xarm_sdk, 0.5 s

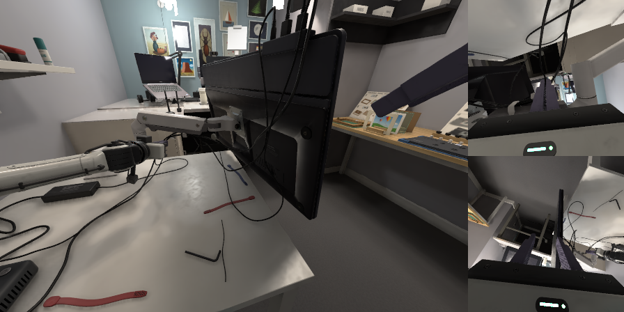R 437 -208 372, 72 21 -66, -42 89 -18, 56. L 729 375 162, 97 11 -23, -10 99 7, 3. Base. Head 7 26. Camera 161 11 399, 89 11 -44, 12 -99 0
right.set_servo_cartesian([436.8, -207.9, 371.5, -164.8, 46.8, -143.6])
right.set_gripper_position(371)
left.set_servo_cartesian([729.3, 375.3, 162.4, 161.9, 76.2, 167.9])
left.set_gripper_position(19)
base.move(0.0, 0.0, 0.0)
head.move(7.0, 25.8)

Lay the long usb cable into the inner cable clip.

left.set_servo_cartesian([727.2, 370.5, 147.1, 159.8, 76.0, 165.4])
left.set_gripper_position(0)
base.move(-0.1, 0.0, 0.0)
